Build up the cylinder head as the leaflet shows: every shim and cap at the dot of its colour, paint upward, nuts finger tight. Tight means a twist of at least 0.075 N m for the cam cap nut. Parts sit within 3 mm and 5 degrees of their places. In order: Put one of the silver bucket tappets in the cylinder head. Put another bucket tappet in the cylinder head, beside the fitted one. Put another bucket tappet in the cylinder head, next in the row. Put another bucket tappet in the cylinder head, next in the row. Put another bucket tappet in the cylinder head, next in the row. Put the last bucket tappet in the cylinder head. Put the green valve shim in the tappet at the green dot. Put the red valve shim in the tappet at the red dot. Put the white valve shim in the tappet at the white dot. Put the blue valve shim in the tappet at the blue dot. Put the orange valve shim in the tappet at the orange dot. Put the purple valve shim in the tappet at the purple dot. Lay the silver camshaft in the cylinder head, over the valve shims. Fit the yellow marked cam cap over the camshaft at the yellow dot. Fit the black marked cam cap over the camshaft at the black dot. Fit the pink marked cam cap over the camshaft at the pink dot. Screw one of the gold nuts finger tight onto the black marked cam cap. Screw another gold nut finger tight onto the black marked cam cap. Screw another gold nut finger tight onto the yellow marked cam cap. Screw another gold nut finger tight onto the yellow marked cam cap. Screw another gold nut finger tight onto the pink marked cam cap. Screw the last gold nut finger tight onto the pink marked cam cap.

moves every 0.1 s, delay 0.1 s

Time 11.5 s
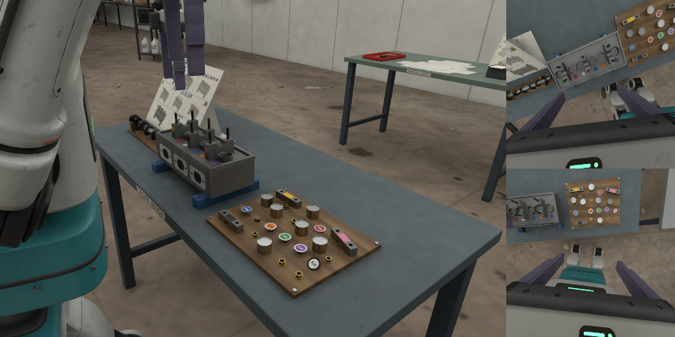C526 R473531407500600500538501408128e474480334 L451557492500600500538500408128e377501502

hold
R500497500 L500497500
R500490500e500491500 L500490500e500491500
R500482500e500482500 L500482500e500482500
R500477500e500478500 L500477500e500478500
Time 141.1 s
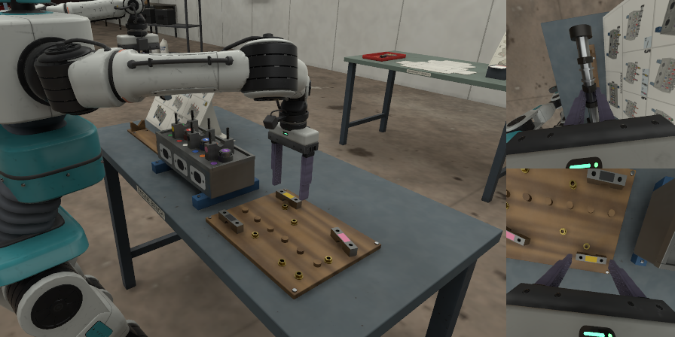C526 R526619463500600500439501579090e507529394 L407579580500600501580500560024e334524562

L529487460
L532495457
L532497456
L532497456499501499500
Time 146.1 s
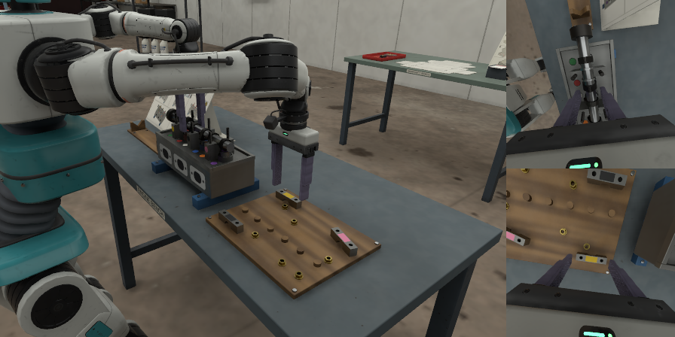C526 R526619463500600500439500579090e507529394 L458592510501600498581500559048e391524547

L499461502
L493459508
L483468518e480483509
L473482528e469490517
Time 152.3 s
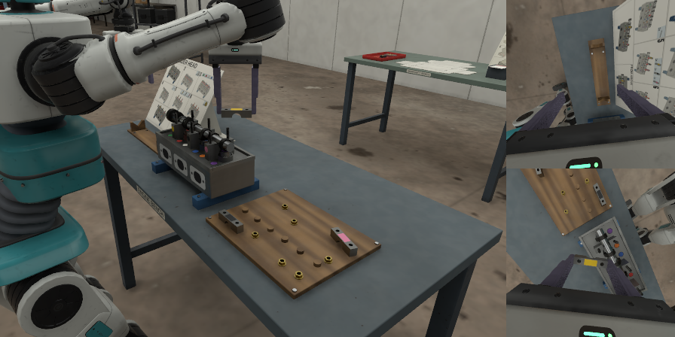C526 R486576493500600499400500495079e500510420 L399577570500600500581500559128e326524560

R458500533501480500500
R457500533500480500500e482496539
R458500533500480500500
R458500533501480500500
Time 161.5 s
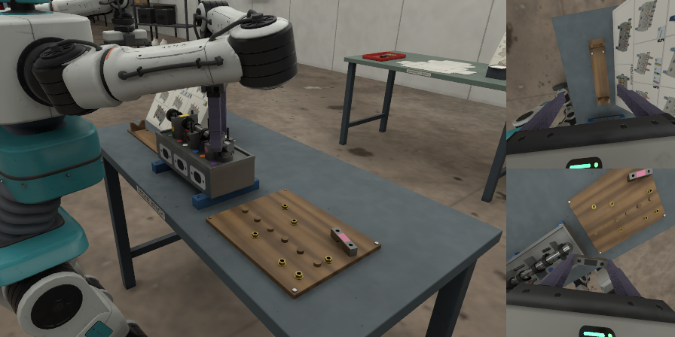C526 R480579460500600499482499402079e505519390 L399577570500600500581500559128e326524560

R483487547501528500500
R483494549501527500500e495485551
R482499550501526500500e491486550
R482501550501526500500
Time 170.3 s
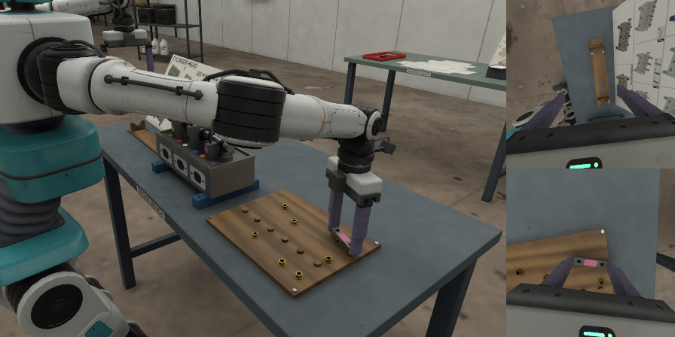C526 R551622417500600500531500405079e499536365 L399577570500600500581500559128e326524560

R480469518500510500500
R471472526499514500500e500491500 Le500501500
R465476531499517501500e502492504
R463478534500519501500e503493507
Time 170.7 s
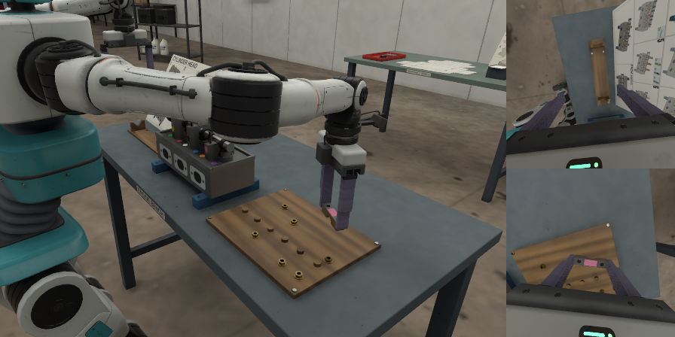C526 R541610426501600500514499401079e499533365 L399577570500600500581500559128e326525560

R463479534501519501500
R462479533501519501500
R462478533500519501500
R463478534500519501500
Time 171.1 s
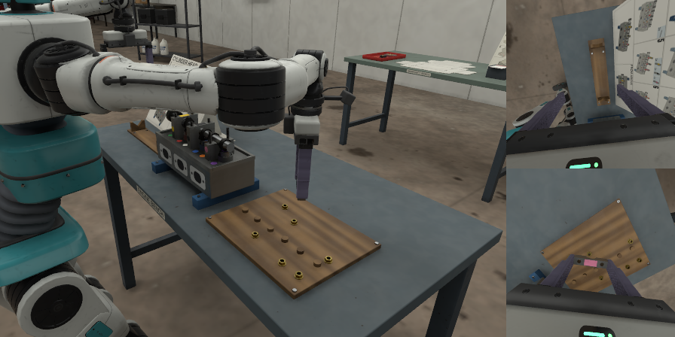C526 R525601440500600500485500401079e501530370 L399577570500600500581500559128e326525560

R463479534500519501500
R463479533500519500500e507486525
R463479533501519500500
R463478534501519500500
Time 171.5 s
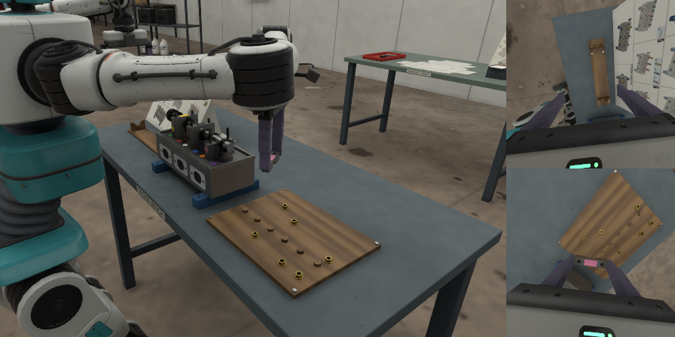C526 R508591455501600499457500410079e504525382 L399577570500600500581500559128e326525560

R463478534500519501500
R463479533500519501500
R464480533501519500500
R465483531501517500500e497483536
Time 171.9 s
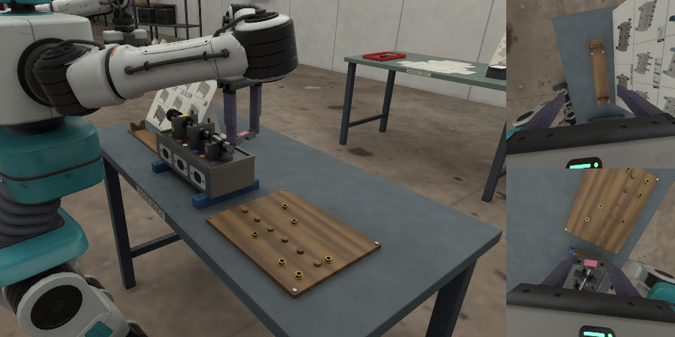C526 R494583468500600499436500423079e505520395 L399577570500600500581500559128e326525560

R469489528500515501500e495484534
R479500519500511501500
R489509510501506500500
R497508504
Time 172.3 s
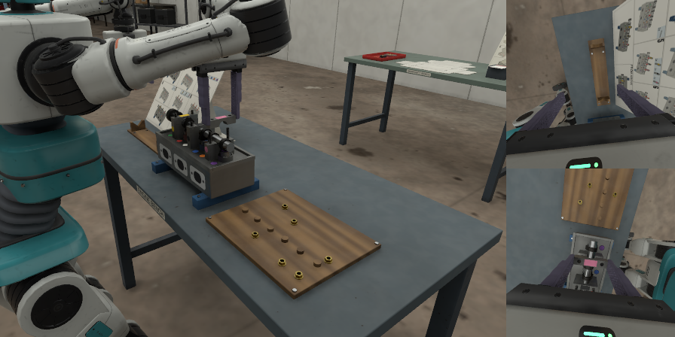C526 R480579480500600499420500440079e504515410 L399577570500600500581500559128e326525560

R499503500
hold
R500500500
hold
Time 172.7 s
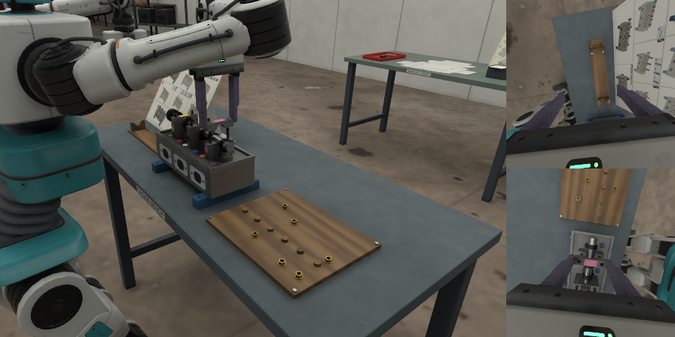C526 R480581481500600500419500441079e504515410 L399577570500600500581500559128e326525560

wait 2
R500503500
R500506501
R500508500
R500510500
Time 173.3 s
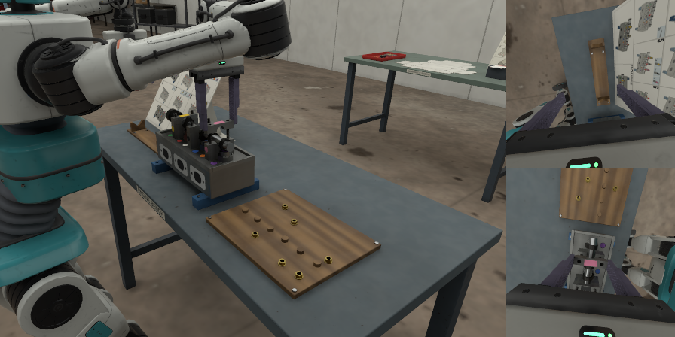C526 R480583481500600500419500441079e504516410 L399577570500600500581500559128e326525560

R500512500
R500513500
R500512500
R500510500
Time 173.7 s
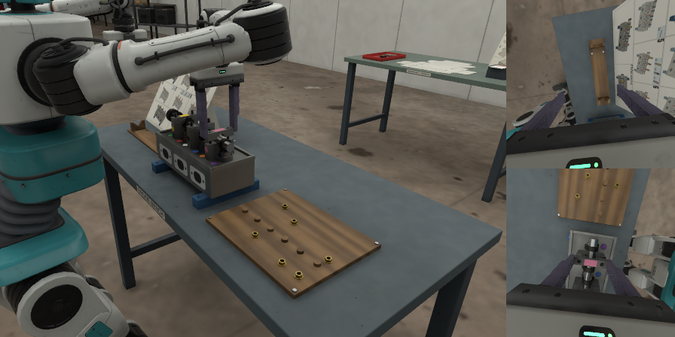C526 R480588481500600500419500441079e505518410 L399577570500600500581500559128e326525560

R500506500
hold
hold
R500501500500500500510
R500501500500500500509
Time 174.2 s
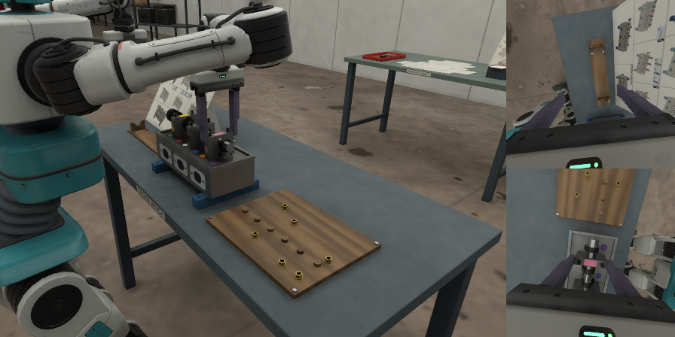C526 R480590481500600500419500441079e505519410 L399577570500600500581500559128e326525560

hold
hold
hold
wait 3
R500492500
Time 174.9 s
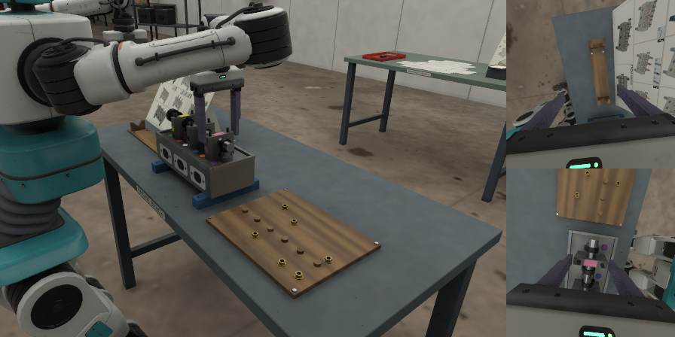C526 R480590481500600500419500441088e505519410 L399577570500600500581500559128e326525560

R501483499
R504478497500498500500
R509479494500495500500
R521489488500488500500
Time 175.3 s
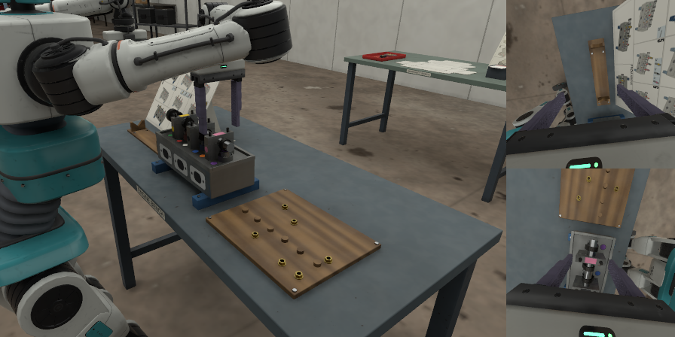C526 R481583480500600500421500439088e505517409 L399577570500600500581500559128e326525560

R531502482499482500460
R536515478499478500460e503510472
R537523478500475500460
R535528478500475500460
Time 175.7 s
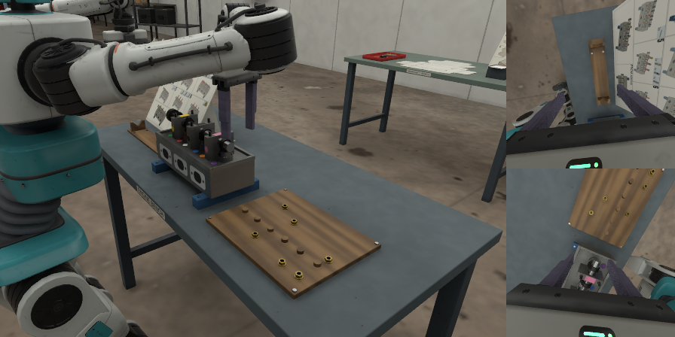C526 R495585472500600500441500419071e506519399 L399577570500600500581500559128e326525560

R533532479500475500462
R532533481500475500500
R532534481500476499500
R531535481500476499500
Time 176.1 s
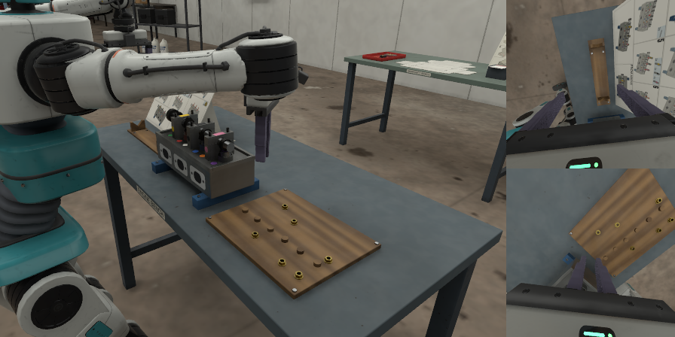C526 R511601462500600500480500402022e506529387 L399577570500600500581500559128e326525560

R530535482500477500500
R524536486500482500500
R516536490500487499500
R509529495500493499500
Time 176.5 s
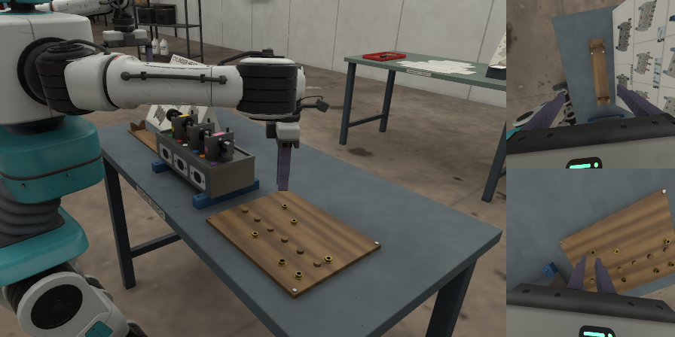C526 R522617455499600500508500400022e505535384 L399577570500600500581500559128e326525560

R503519498e501503503
R501509500500499499500
R500502501
hold
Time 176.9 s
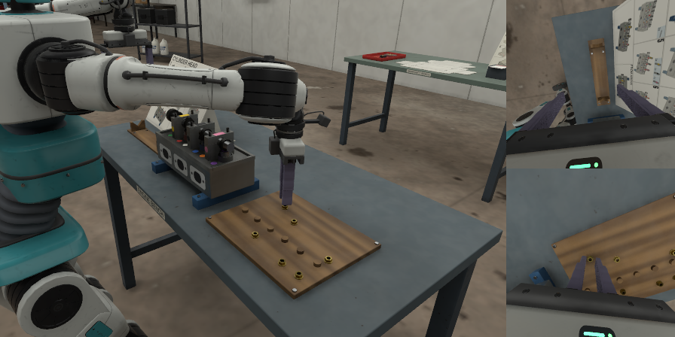C526 R523622455500600500511500401022e506536384 L399577570500600500581500559128e326525560

R500500500
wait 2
R499505500500501500500
R499509500
R500511500
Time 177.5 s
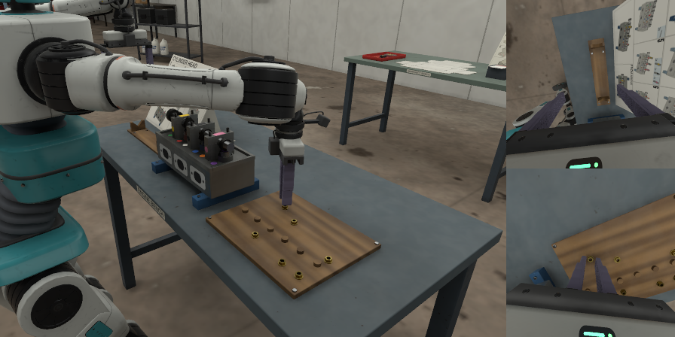C526 R523623455500600500510500401022e506536385 L399577570500600500581500559128e326525560

R500509501
R500505501
hold
hold
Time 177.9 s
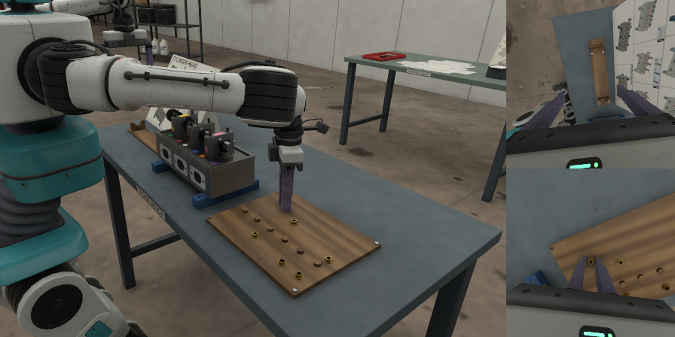C526 R522627455500600500510500400022e506537385 L399577570500600500581500559128e326525560

R500500500500500500478
hold
hold
hold
hold
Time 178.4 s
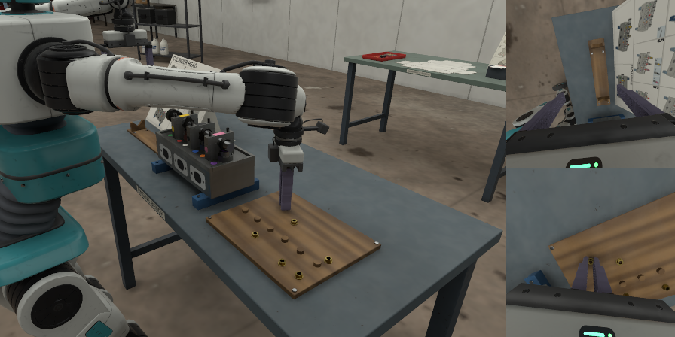C526 R522627455500600500510500400012e506537385 L399577570500600500581500559128e326525560

hold
R500491500
R498481500500499500500
R493469505500494500500
R486461509500487501500
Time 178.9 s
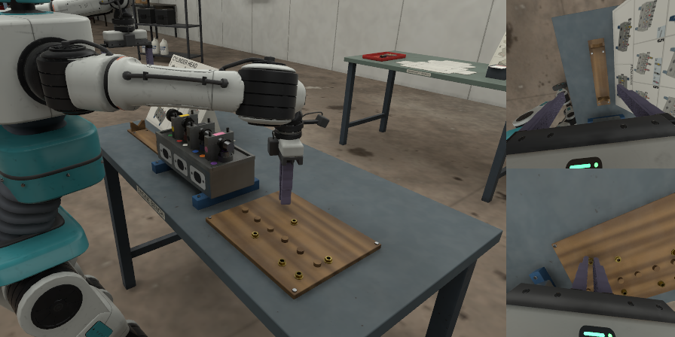C526 R521619456500600500514500401012e505535384 L399577570500600500581500559128e326525560

R478459514500480501500
R473460518500476500500
R471460520499474500500e502484517
R470461520499473500500e501481518
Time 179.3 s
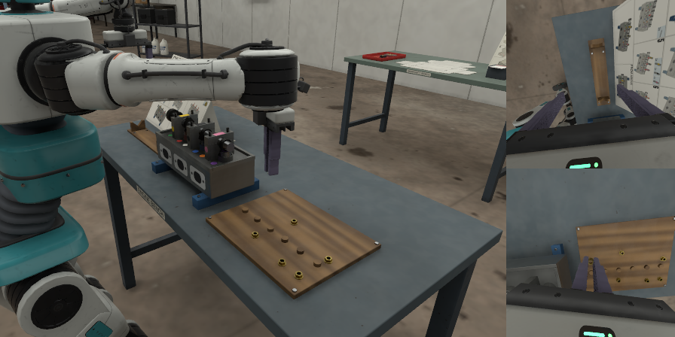C526 R510601463500600500547500411012e506529388 L399577570500600500581500559128e326525560

R470462520500473500500
R469463520500473501500
R466467523499473501500
R462474525499472501500
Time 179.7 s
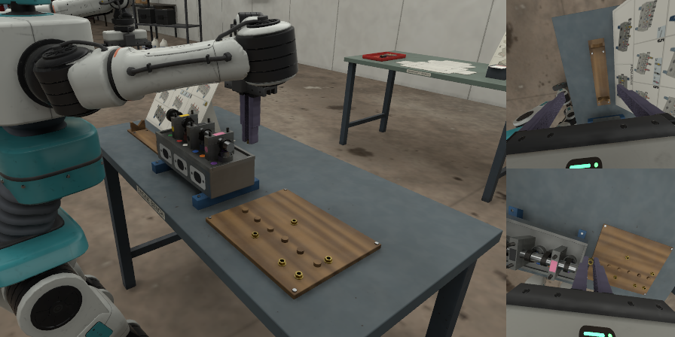C526 R496585473500600500579500438012e506522398 L399577570500600500581500559128e326525560

R459481527500471500500
R458488529501472500500
R457494529500473501500e493491539
R457499529500474501500
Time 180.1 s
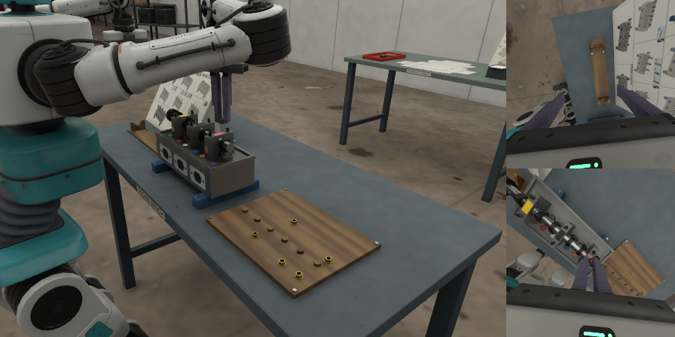C526 R477579485500600500597500477012e504517415 L399577570500600500581500559128e326525560

R459502528501475500500
R463505525501478500500
R474507518500484501500
R485509510500491501500
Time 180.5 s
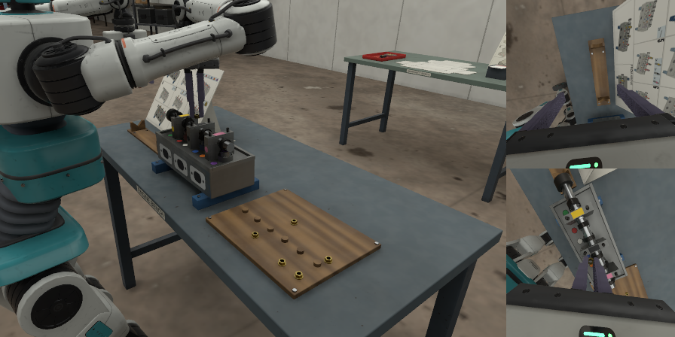C526 R462580495500600499600500510012e499518431 L399577570500600500581500559128e326525560

R494507504
R499502501501499500500
R500500500
hold
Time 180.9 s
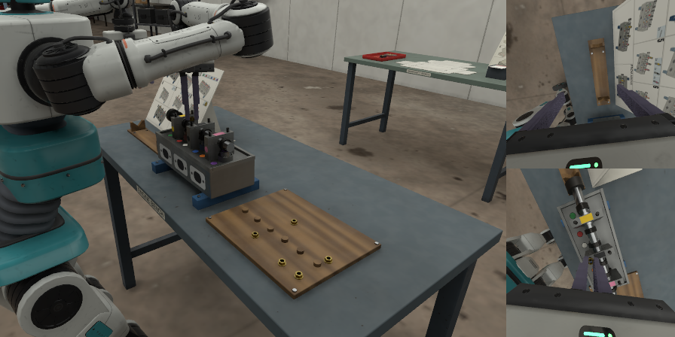C526 R460582497500600500599500513012e499518432 L399577570500600500581500559128e326525560

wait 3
R499503500
R499506500
R499508499
R500507499
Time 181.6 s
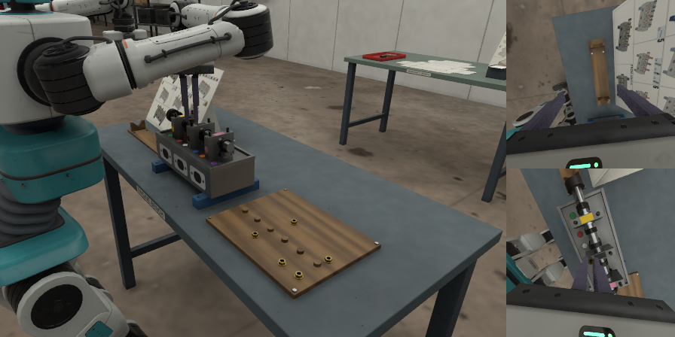C526 R460584496500600500599500513012e499520432 L399577570500600500581500559128e326525560

hold
R500501500
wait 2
R500501500500525500500e498494501
R500501500500550500500
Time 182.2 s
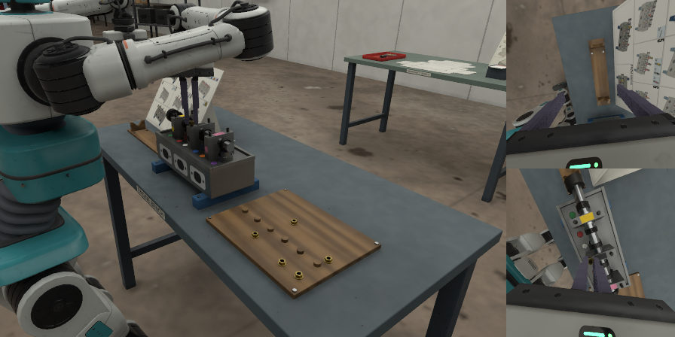C526 R460585496500600500599500513012e499520432 L399577570500600500581500559128e326525560

R500501500500558500500
R500501500500558500500
R500501500500558500500e497490500
R500501500500558500500
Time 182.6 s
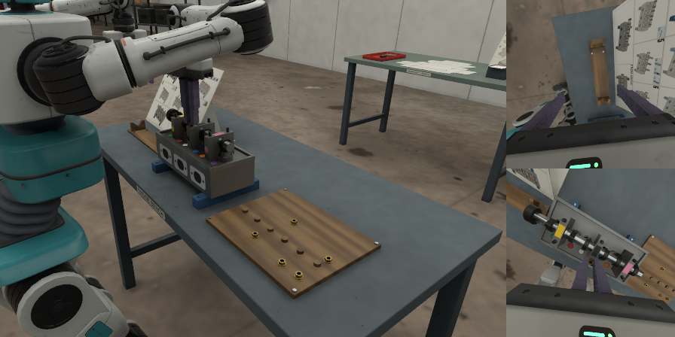C526 R460585496500600500570500429012e498515432 L399577570500600500581500559128e326525560

R500501500500559500500
R500501500500559500500
R500501500500558500500e497489499
R500501500500558500500
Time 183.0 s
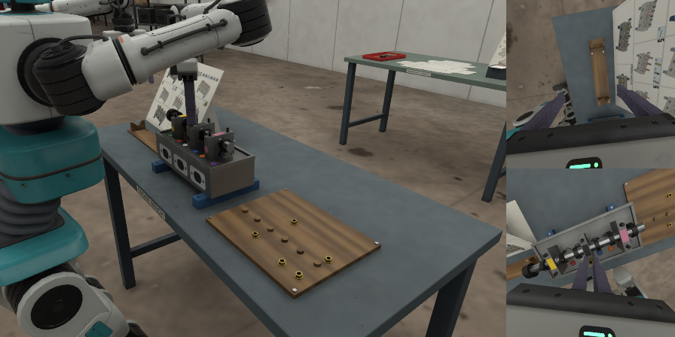C526 R460585496500600500489500401012e497512431 L399577570500600500581500559128e326525560

R500501500500558500500
R500501500500559500500
R500501500500559500500e495488500
R500501500500558499500
